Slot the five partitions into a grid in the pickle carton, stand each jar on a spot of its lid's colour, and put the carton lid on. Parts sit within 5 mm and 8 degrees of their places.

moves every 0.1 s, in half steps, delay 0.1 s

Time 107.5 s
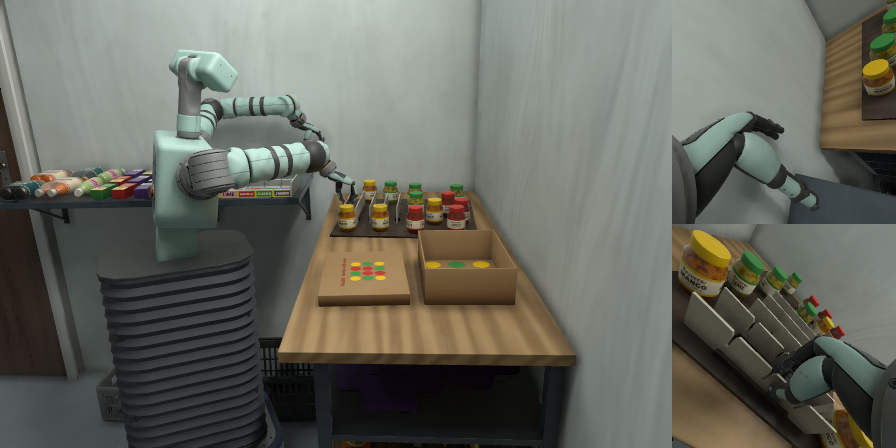C518 R504623686503600500598497482006t513529604i518546606m504549605e478569615 L475589758500600500422500437081t513510603i518411604m503410605e382547749

Rt500504500m500495500
Rt501500500i500499500m500497500
Rt501504499i500497499m500500499
R498492497m500501499
R498470497t500506499i499496499m500500499
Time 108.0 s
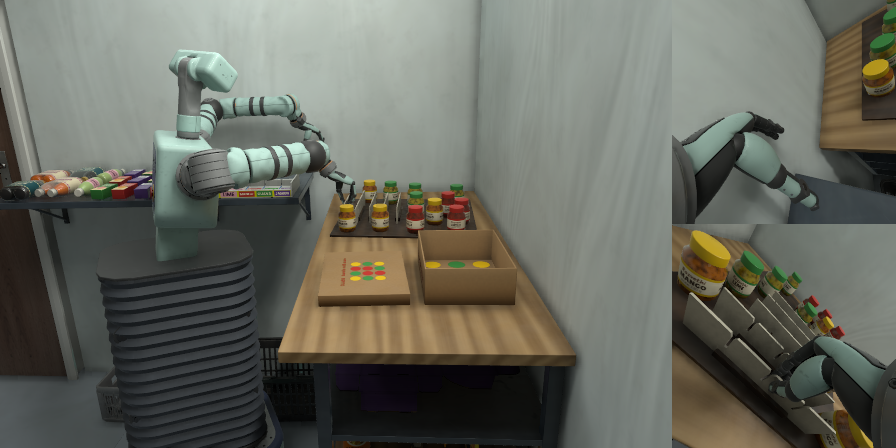C518 R504623686503600500598497482001t513531605i518544606m504544605e478569615 L475589758500600500422500437081t513510603i518411604m503410605e382547749

R498444497m500499500
R498426497t500504499
R498416494
R503410486
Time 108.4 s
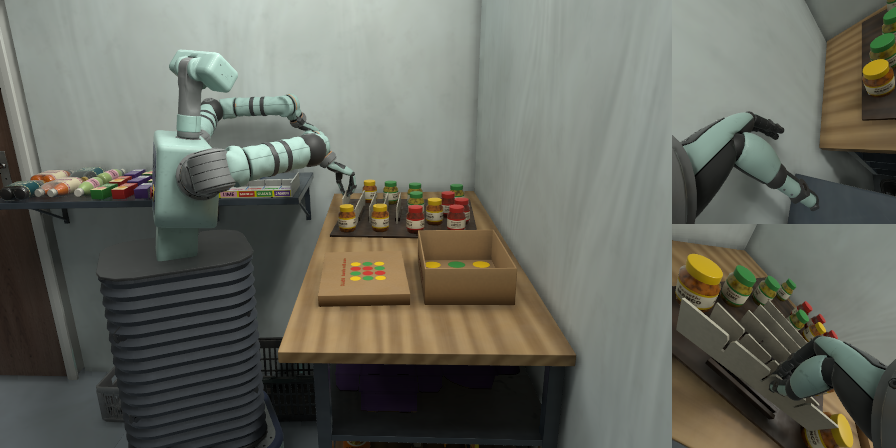C518 R504613686503600500598497482000t512532605i517544606m503545605e479563615 L475589758500600500422500437081t513510603i518411604m503410605e382547749

R512416471
R526446441
R539478416
R546496404500502500500
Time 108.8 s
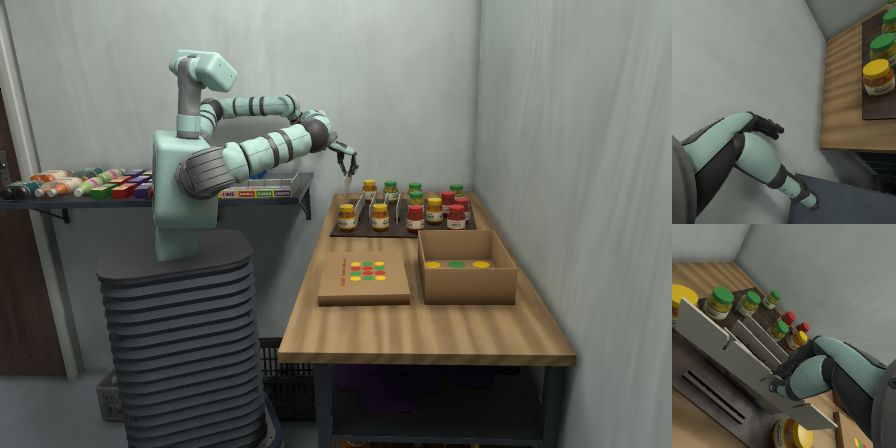C518 R508596679503600500598497482000t512531605i517543606m503545605e483553608 L475589758500600500422500437081t513510603i518411604m503410605e382547749

R548500401
R546502402498502501500
R546502404
R546502404498502501500e520514416
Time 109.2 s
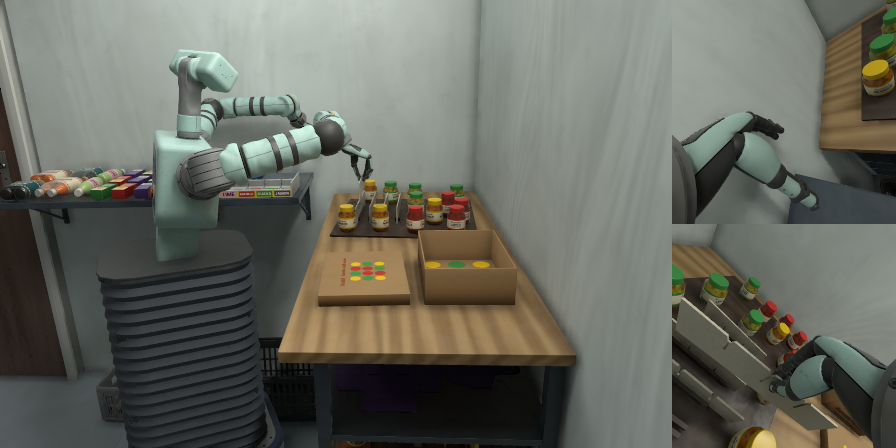C518 R518596659503600501598497481000t512531605i517543606m503545605e492552587 L475589757500600500422500437081t513510603i518411604m503410605e382547749

R547500403497504499500e515520415
R546500404
R546502404500502500500
R546502404
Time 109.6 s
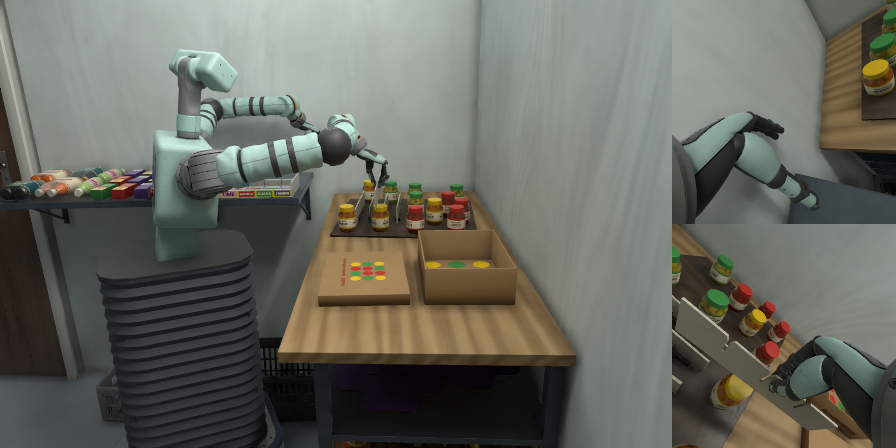C518 R529597638504600500598496479000t512531605i517543606m503545605e495555568 L475589758500600500422500437081t513510603i518411604m503410605e382547749

R546500404500502500500
R545500403
R546500404498502501500
R546500404
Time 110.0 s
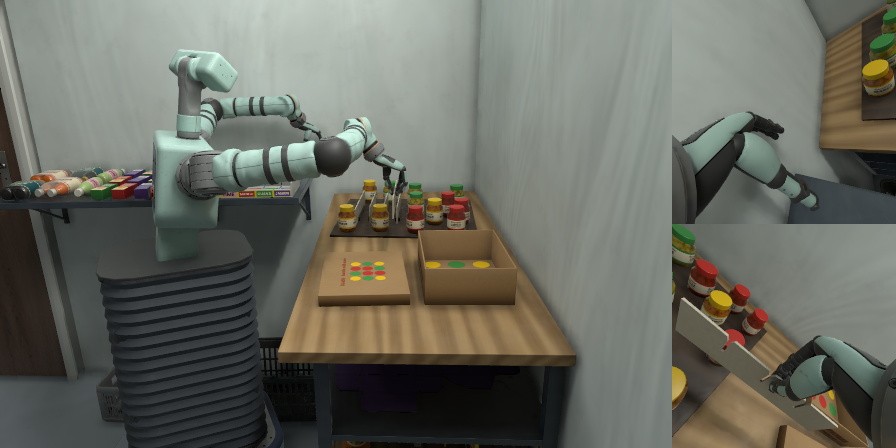C518 R540598617503600500598497478000t512531605i517543606m503545605e494558549 L475589758500600500422500437081t513510603i518411604m503410605e382547749

R546500404499502498500
R544502405
R546500404500502500500
R546500404500504500500
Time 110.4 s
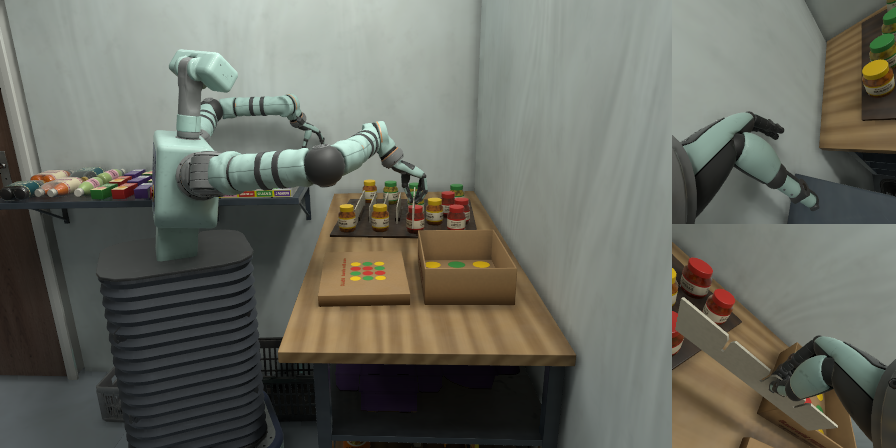C518 R551599596503600499597497477000t512531605i517543606m503545605e489560535 L475589758500600500422500437081t513510603i518411604m503410605e382547749

R544502405
R545500407
R547500406
R546500404500502500500
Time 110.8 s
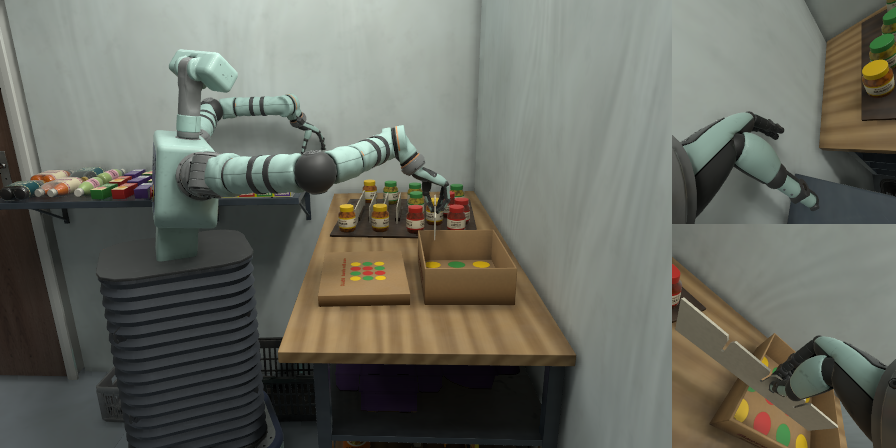C518 R562599575503600499597497476000t512531605i517543606m503545605e485561527 L475589757500600500422500437081t513510603i518411604m503410605e382547749

R544500405
R543500408501502497500
R541500412
R533498429499502498500
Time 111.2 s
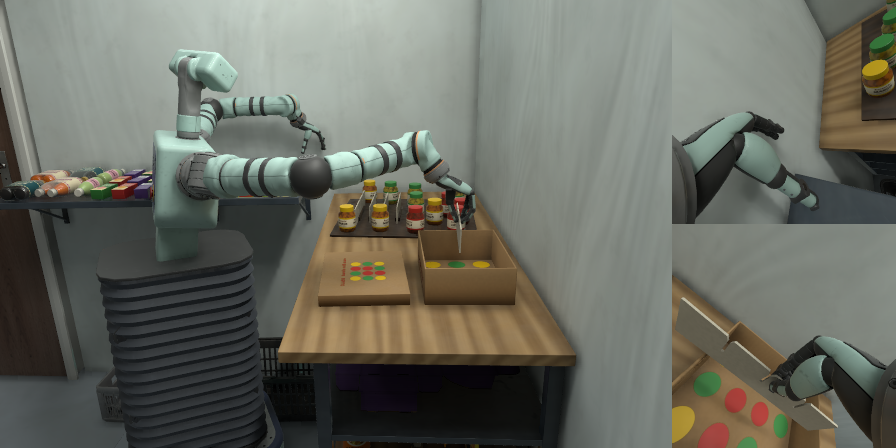C518 R572600554503600500597497475000t512531605i517543606m503545605e483563523 L475589757500600500422500437081t513510603i518411604m503410605e382547749

R523500450
R510498475
hold
R498496501
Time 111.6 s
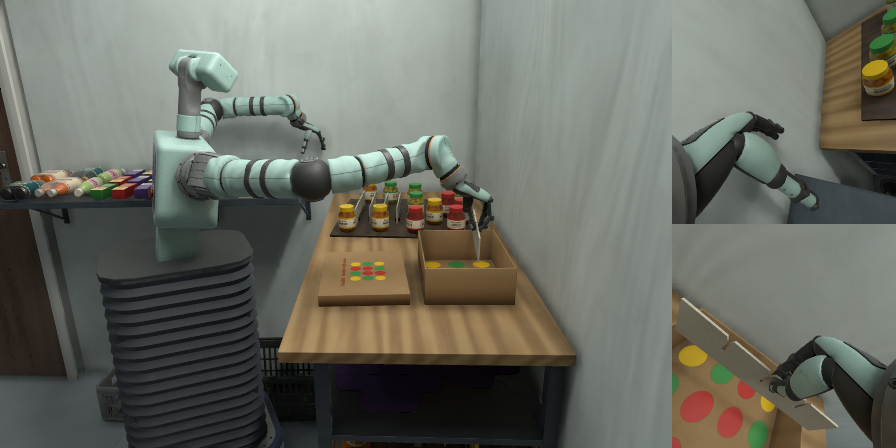C518 R578601542503600499596497474000t512531605i517543606m503545605e484564524 L475589757500600500422500437081t513510603i518411604m503410605e382547749

hold
hold
hold
hold
R497496502
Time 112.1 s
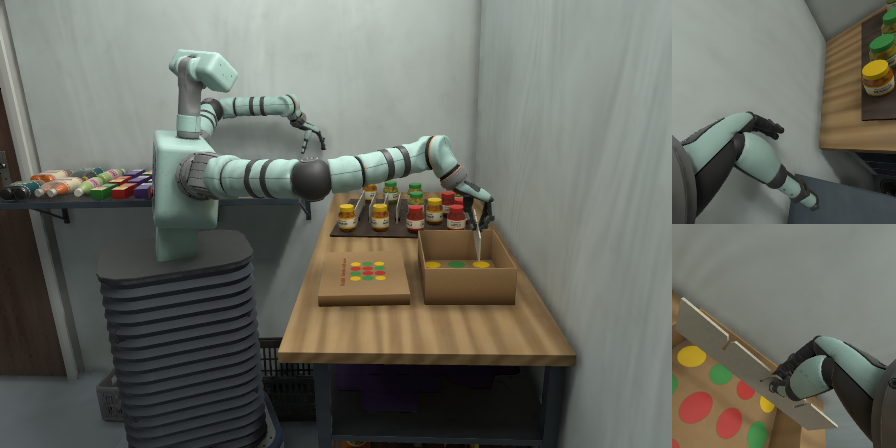C518 R578601542503600499596497474000t512531605i517543606m503545605e484564524 L475589757500600500422500437081t513510603i518411604m503410605e382547749

R498496504
hold
hold
hold
R496500500503506498500
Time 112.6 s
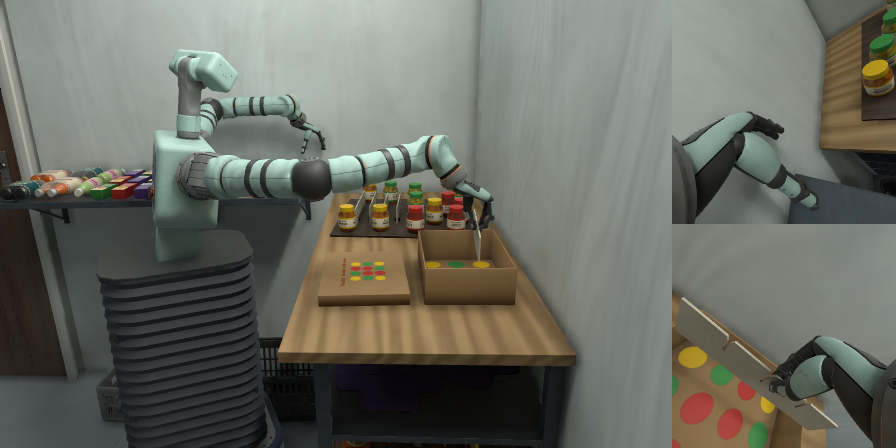C518 R578601543503600499596497474000t512531605i517543606m503545605e484564525 L475589757500600500422500437081t513510603i518411604m503410605e382547749

R496506500507512496500
R497518499505510497500
R497528499503502498500
R498544501502492499500
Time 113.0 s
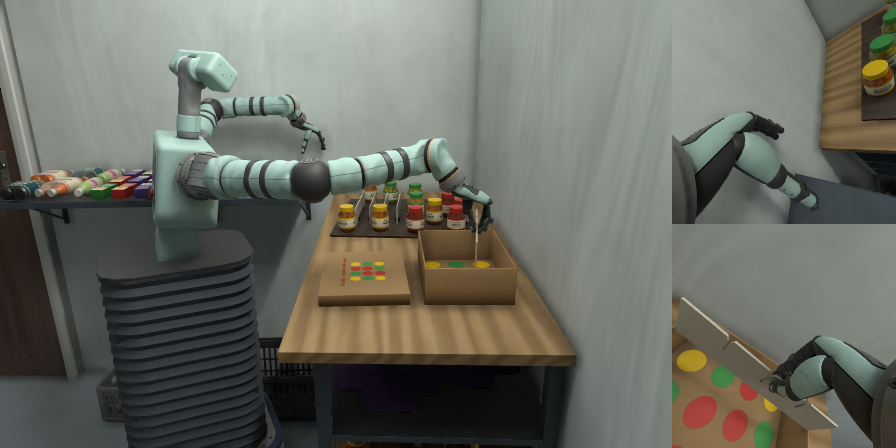C518 R578603543505600502595496468000t512531605i517543606m503545605e483565524 L475589757500600500422500437081t513510603i518411604m503410605e382547749

R500554500500484500500
R499558498500480500500
R499556498500482500500e501522502
R499540498500488500500
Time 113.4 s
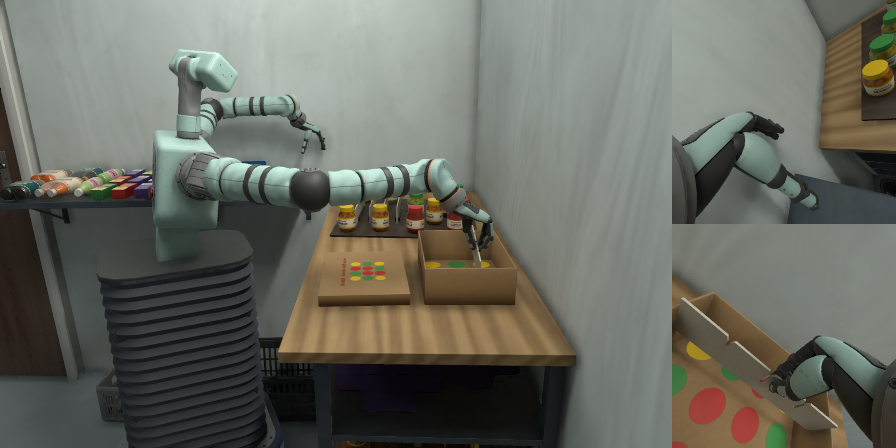C518 R579615543505600503597496478000t512531605i517543606m503545605e483570523 L475589757500600500422500437081t513510603i518411604m503410605e382547749

R497524499
R498518501499498498500
R498516501
hold
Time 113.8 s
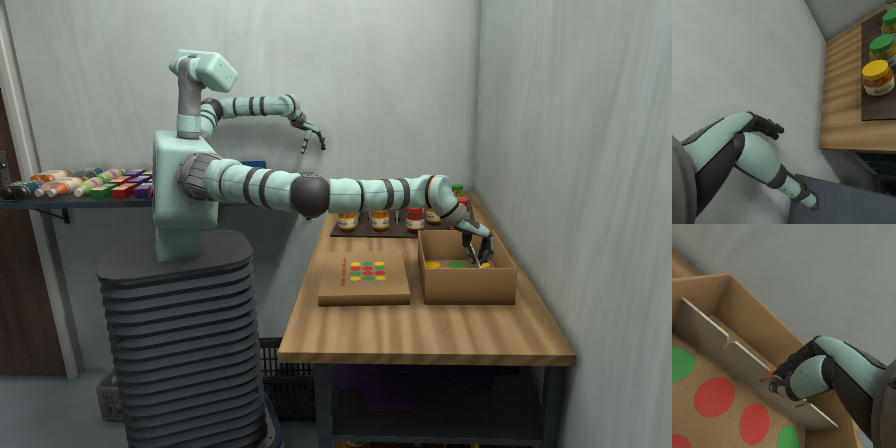C518 R579623543505600503599496483000t512531605i517543606m503545605e483573523 L475589757500600500422500437081t513510603i518411604m503410605e382547749

hold
R497498499
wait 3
R496498500
R493498500
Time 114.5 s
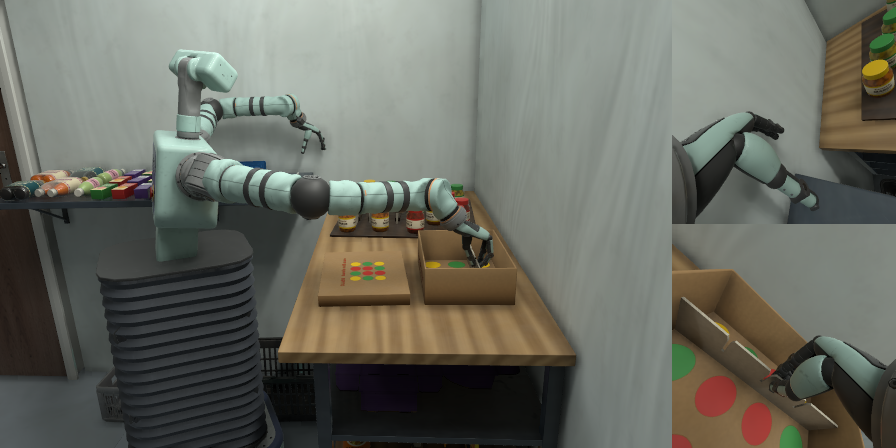C518 R579624543505600503599495483000t512531605i517543606m503545605e483574523 L475589757500600500422500437081t513510603i518411604m503410605e382547749

hold
hold
hold
R496500500
R493500500
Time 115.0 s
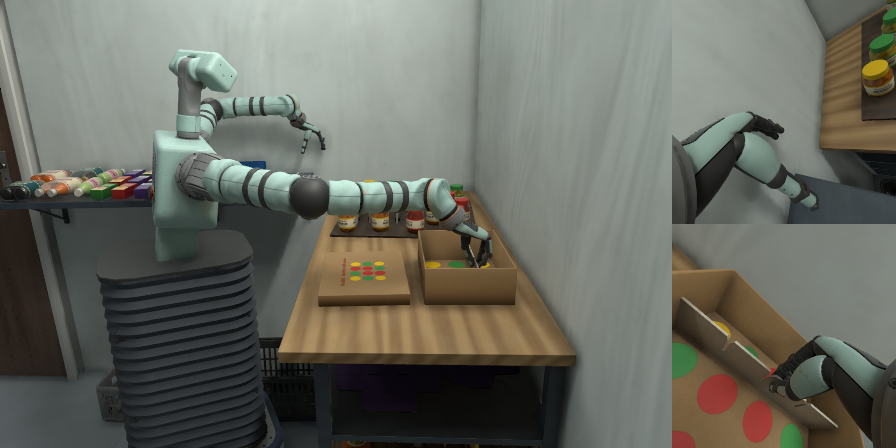C518 R578624543505600503599495484000t512531605i517543606m503545605e482573522 L475589757500600500422500437081t513510603i518411604m503410605e382547749

hold
hold
hold
R496500500
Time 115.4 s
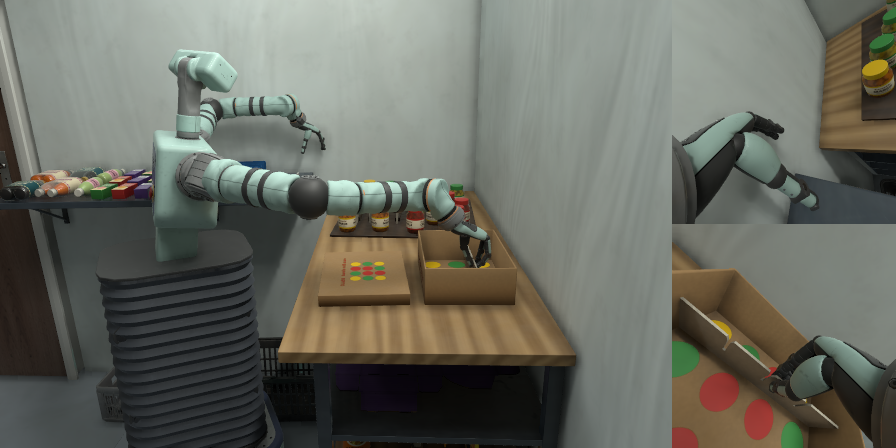C518 R578624544505600503599495484000t512531605i517543606m503545605e482573522 L475589757500600500422500437081t513510603i518411604m503410605e382547749

R493500500
hold
hold
hold
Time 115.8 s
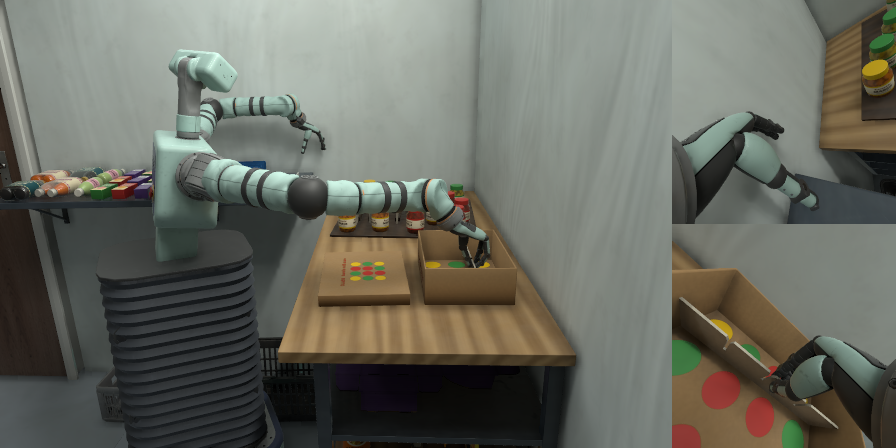C518 R577624544505600503598495483000t512531605i517543606m503545605e482573521 L475589757500600500422500437081t513510603i518411604m503410605e382547749

R502498499
R506498498
R508498497
R506498498
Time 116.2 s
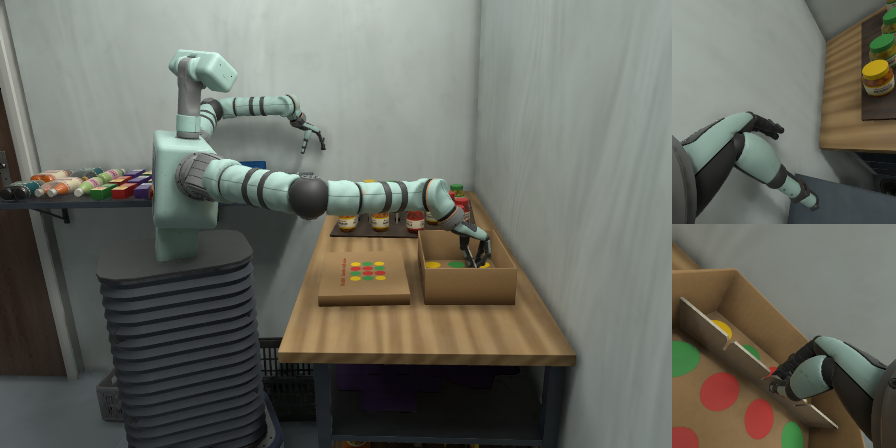C518 R578624544505600503599495484000t512531605i517543606m503545605e482573522 L475589757500600500422500437081t513510603i518411604m503410605e382547749

hold
R500498500
hold
hold
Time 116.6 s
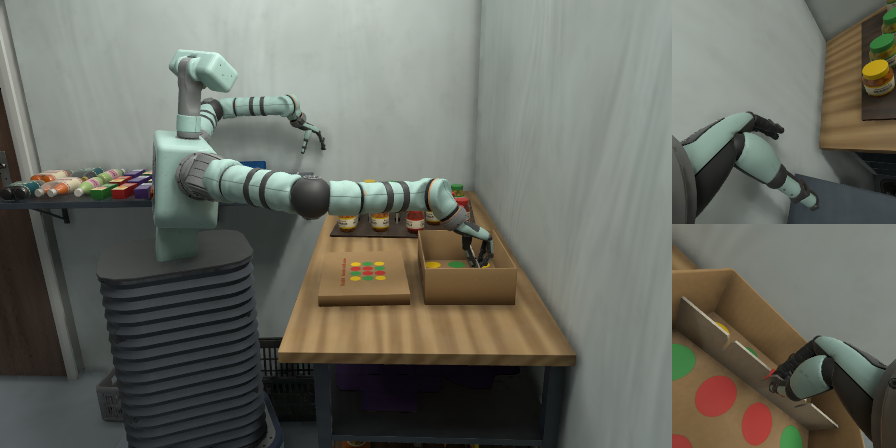C518 R579624543505600503599495483000t512531605i517543606m503545605e483574523 L475589757500600500422500437081t513510603i518411604m503410605e382547749

Rt500503499i500498499
Rt500501500i500499500
Rt500499500i500501500m500501500
Rt500499500i500501500m500502500
Rt500498500i500502500m500503500
Rt500498500i500507501m500503500
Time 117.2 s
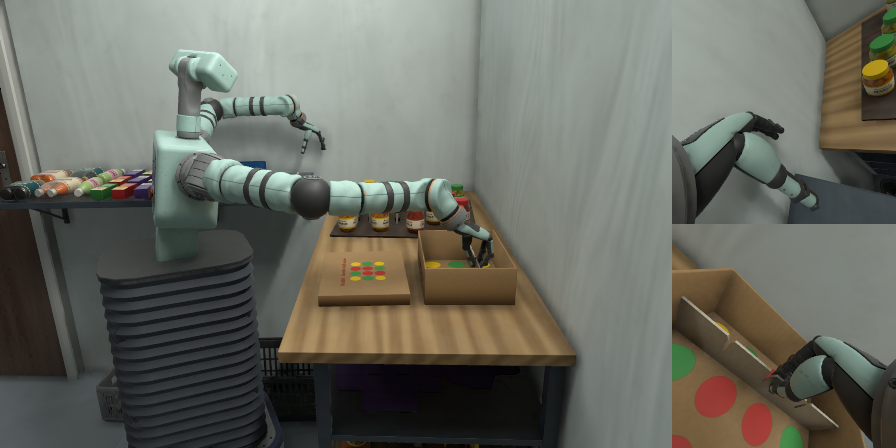C518 R579624543505600503599495483002t512530605i517543606m503546605e483574523 L475589757500600500422500437081t513510603i518411604m503410605e382547749

Rt501495500i500510500m500506500
Rt501494499i500515500
Rt501497499i501510499m500504500
Ri501504499
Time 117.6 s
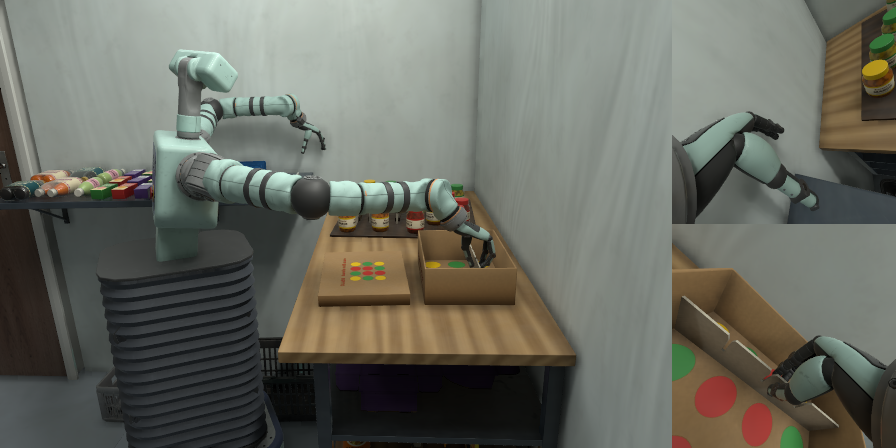C518 R579624543505600503599495483013t512526605i517550606m503551605e483574523 L475589757500600500422500437081t513510603i518411604m503410605e382547749

Rt500501500
Ri500498500
hold
hold
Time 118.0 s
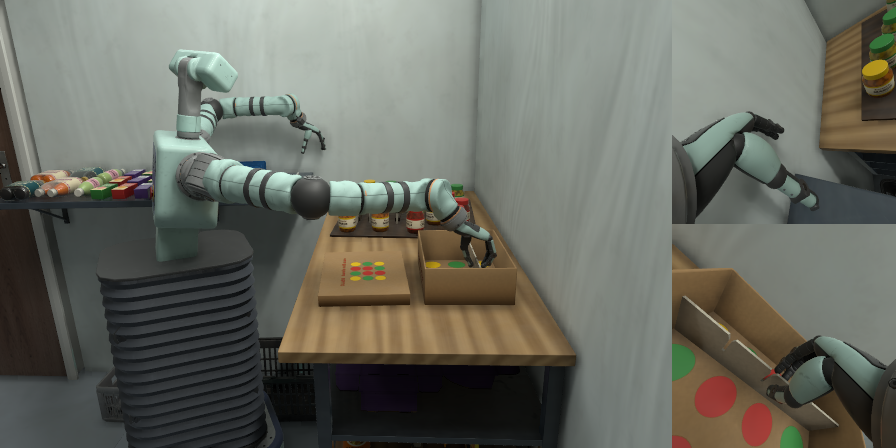C518 R579624543505600503599495483016t513525604i518554605m503553605e483574523 L475589757500600500422500437081t513510603i518411604m503410605e382547749

hold
hold
hold
hold
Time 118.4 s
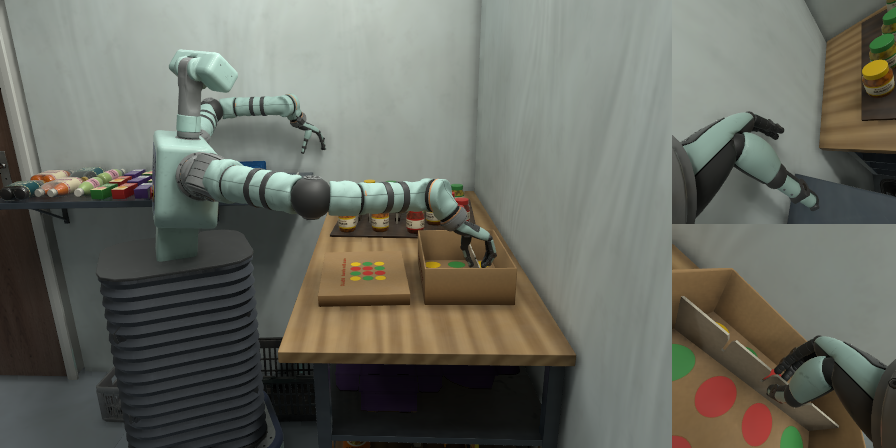C518 R579624543505600503599495483016t513525604i518553606m503553605e483574523 L475589757500600500422500437081t513510603i518411604m503410605e382547749

hold
hold
R497496499502502499500
hold
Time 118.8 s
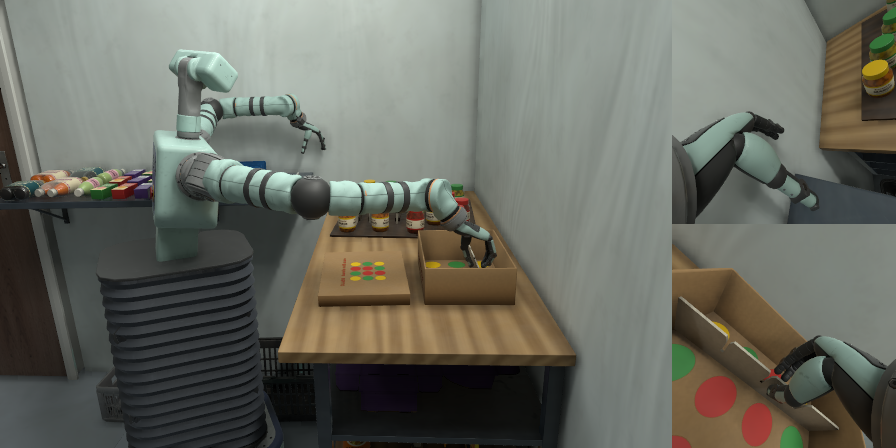C518 R579624543505600503599495483016t513525604i518553606m503553605e483574523 L475589757500600500422500437081t513510603i518411604m503410605e382547749

R497498499500500500500
hold
hold
hold
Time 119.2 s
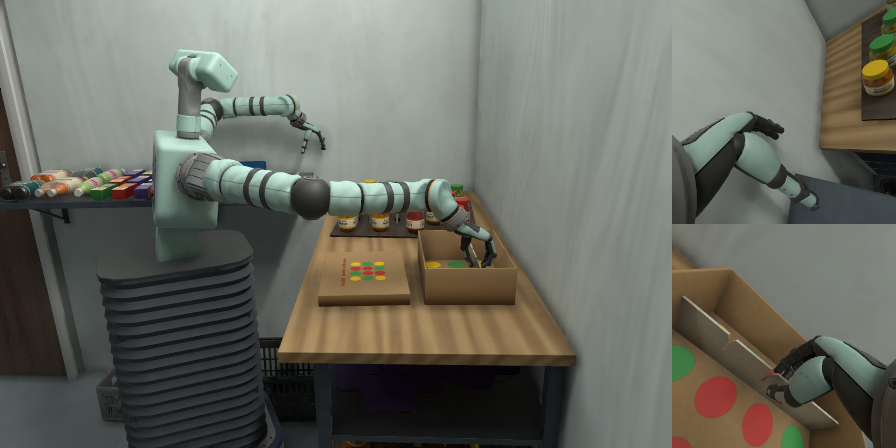C518 R579624543505600503598495483016t513525604i518553606m503553605e483574523 L475589757500600500422500437081t513510603i518411604m503410605e382547749

hold
hold
R497496499500502500500
hold
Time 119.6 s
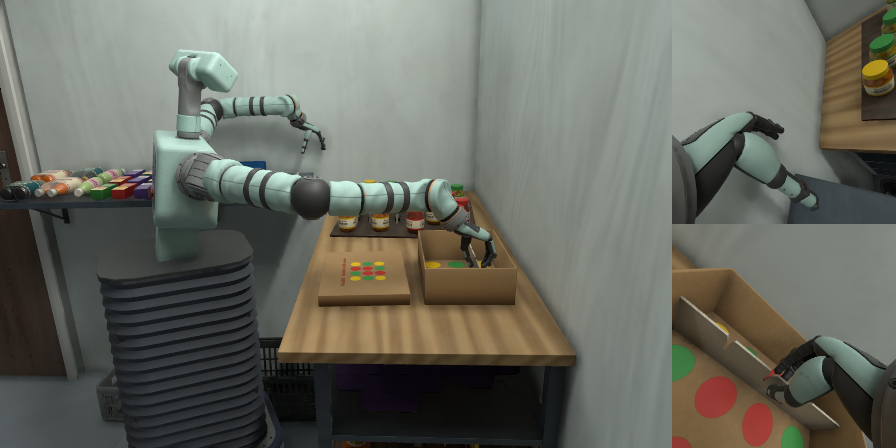C518 R579624543505600503598495483016t513525604i518553606m503553605e483574523 L475589757500600500422500437081t513510603i518411604m503410605e382547749

hold
hold
hold
hold
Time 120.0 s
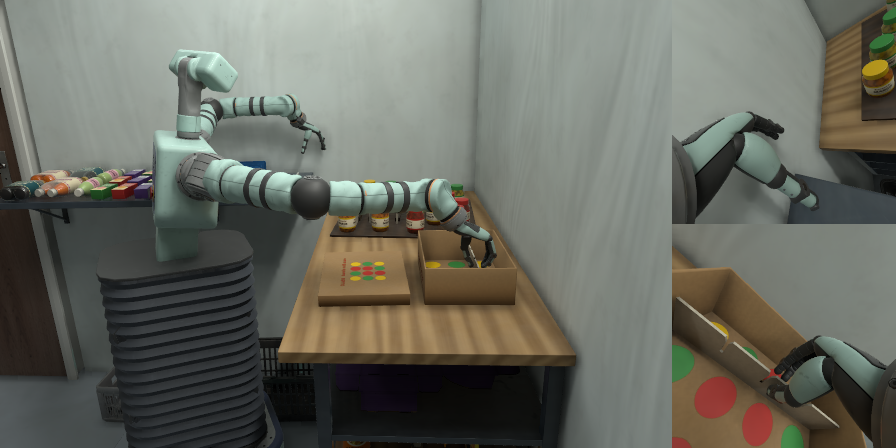C518 R579624543505600503598495482016t513525604i518553606m503553605e483574523 L475589757500600500422500437081t513510603i518411604m503410605e382547749

hold
hold
R497496499500502500500
hold
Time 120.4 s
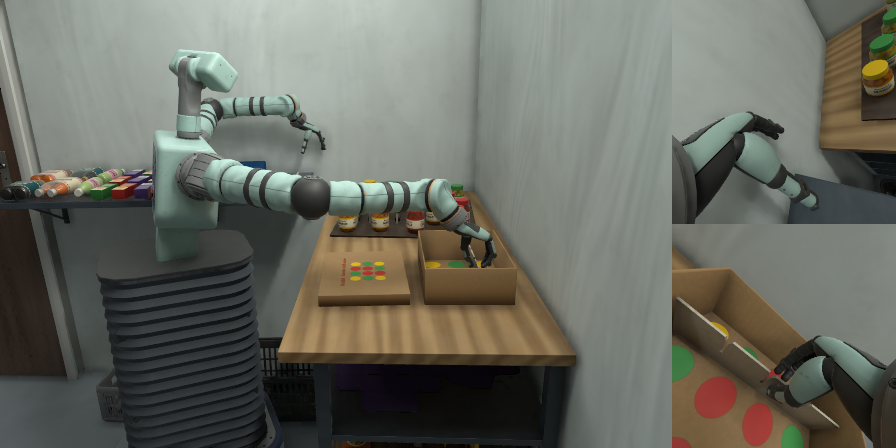C518 R579624543505600503598495482016t513525604i518553606m503553605e483574523 L475589757500600500422500437081t513510603i518411604m503410605e382547749

hold
hold
hold
hold
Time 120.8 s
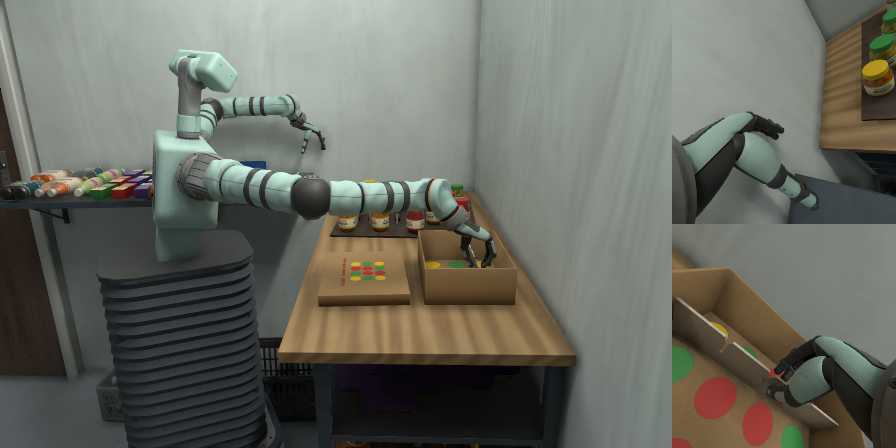C518 R579624543505600503598495481016t513525604i518553606m503553605e483574523 L475589757500600500422500437081t513510603i518411604m503410605e382547749

hold
R498496501500502500500
hold
hold
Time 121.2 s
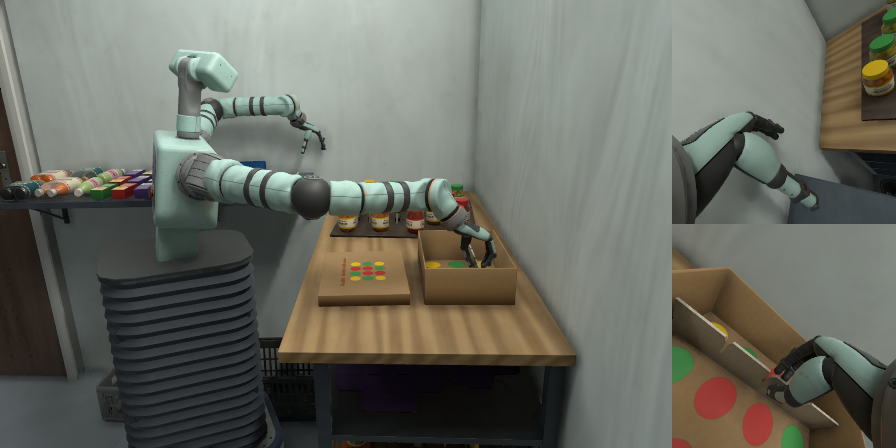C518 R579624543505600503598496480016t513525604i518553606m503553605e483574523 L475589757500600500422500437081t513510603i518411604m503410605e382547749

hold
hold
hold
R496496498
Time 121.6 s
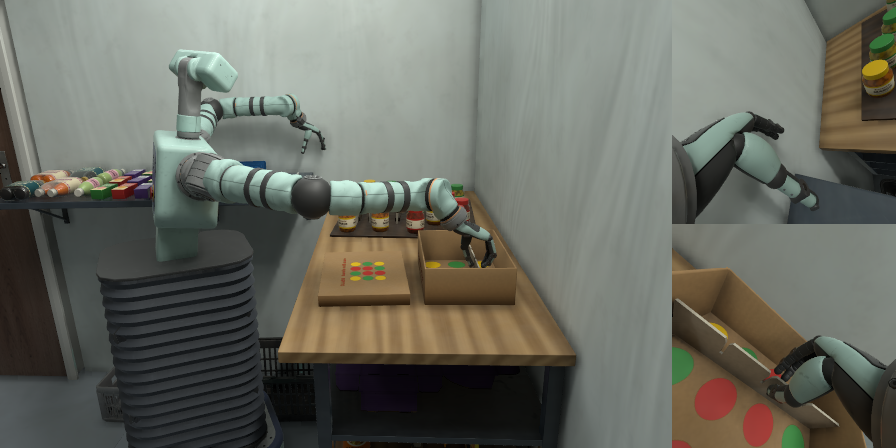C518 R579624543505600503598496480016t513525604i518553606m503553605e483574523 L475589757500600500422500437081t513510603i518411604m503410605e382547749

hold
hold
R497498499
hold
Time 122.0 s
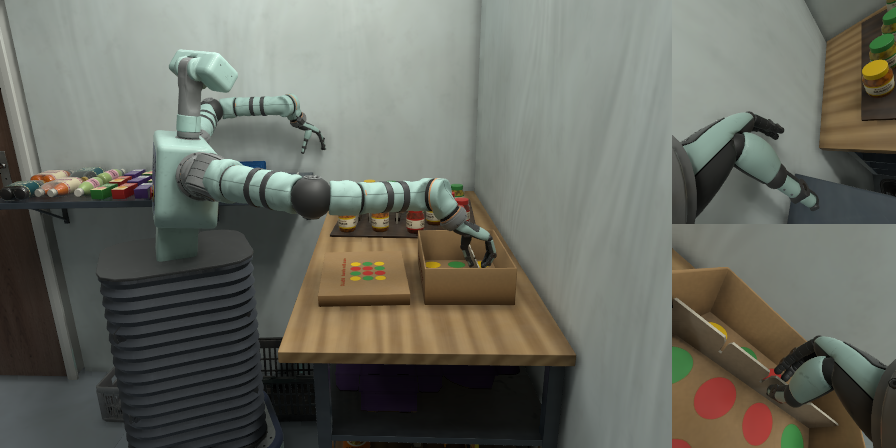C518 R579624543505600503598496480016t513525604i518553606m503553605e483574523 L475589757500600500422500437081t513510603i518411604m503410605e382547749

hold
hold
hold
hold
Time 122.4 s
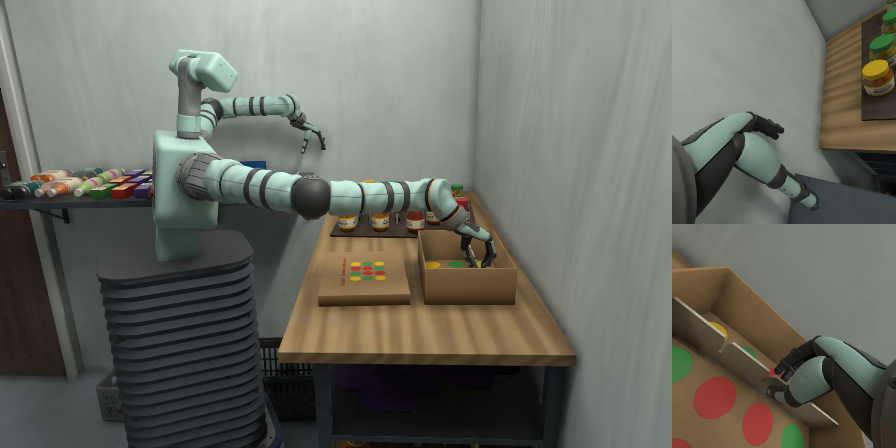C518 R579624543505600503598496480016t513525604i518553606m503553605e483574523 L475589757500600500422500437081t513510603i518411604m503410605e382547749

hold
hold
hold
hold
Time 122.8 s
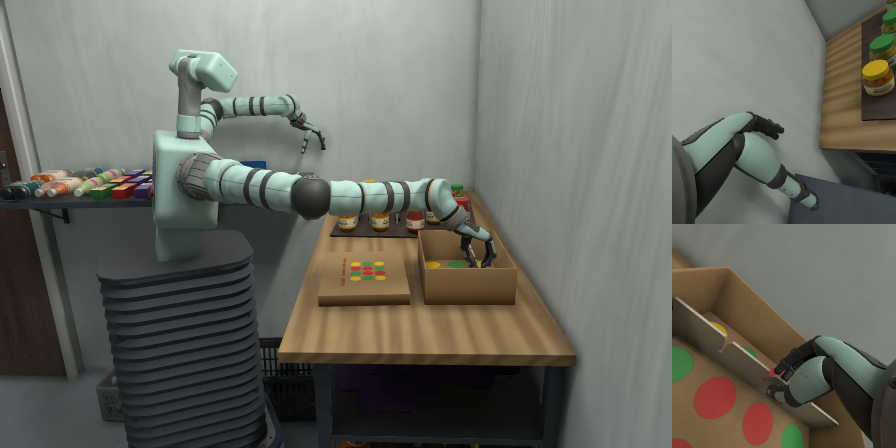C518 R579624543505600503598496480016t513525604i518553606m503553605e483574523 L475589757500600500422500437081t513510603i518411604m503410605e382547749

R497496499500502500500
hold
hold
R497496499498492501500t500501500i500498500m500499500
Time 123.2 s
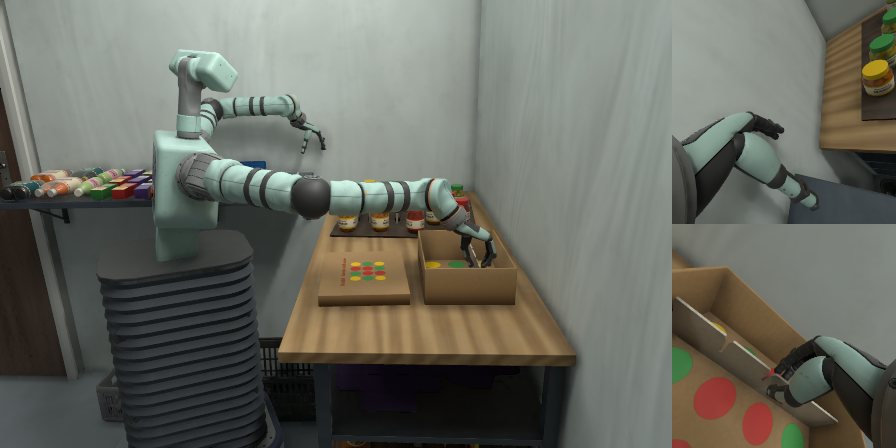C518 R579624543505600503598496479016t513525604i518553606m503553605e483574523 L475589757500600500422500437081t513510603i518411604m503410605e382547749

R497494502497486502500t500504500i500494500m500495500
R497494502496486500500
R497494499496488500500t500504500i500494500m500495500
Rt500504500i500494500m500495500
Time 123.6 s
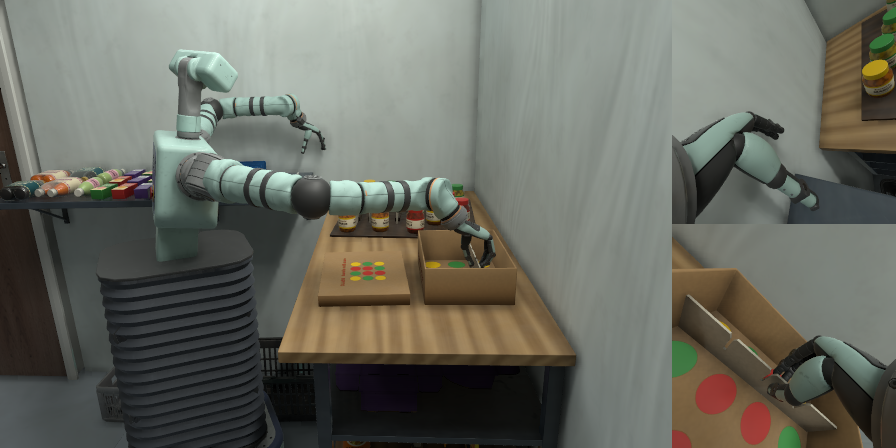C518 R579624543504600501599496487009t513528604i518549606m503549605e483574523 L475589757500600500422500437081t513510603i518411604m503410605e382547749

R497496499500498500500t500504500i500494500m500495500
Rt500504500m500495500
Rt500502500m500498500
Rt500504498i499496498m500499499
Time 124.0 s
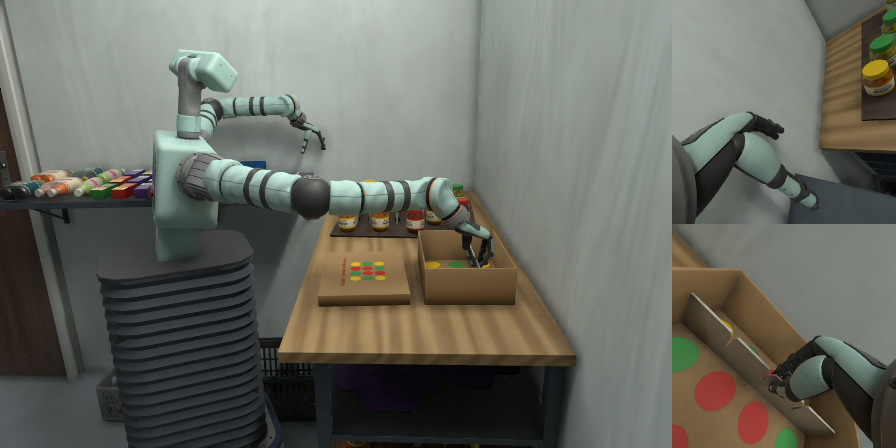C518 R579623543504600500599496490001t513531605i518544606m503544606e483574523 L475589757500600500422500437081t513510603i518411604m503410605e382547749

Rm500500499
R497490499i500498499
R498482501t501505499
R498478501
